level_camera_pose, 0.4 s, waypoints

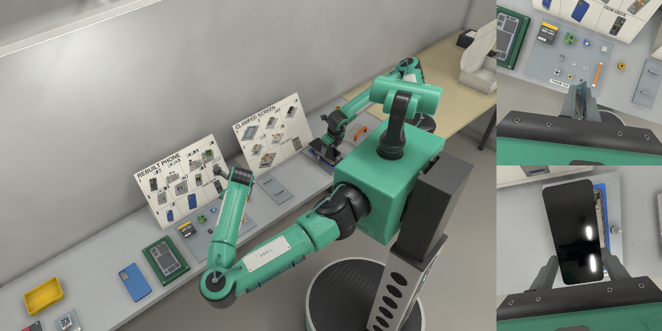R 272 1273 1328, -10 98 14, 80 0 60, 72. L -175 1120 924, -29 91 29, 71 0 71, 11. Base. Camera 1357, -7 71 70, 100 9 0
R568818582490598514580500560072 L456780481471591529571500571011 B500500500

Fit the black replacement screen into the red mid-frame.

R571818584490599514581500559069 L456780481471591529571500571010
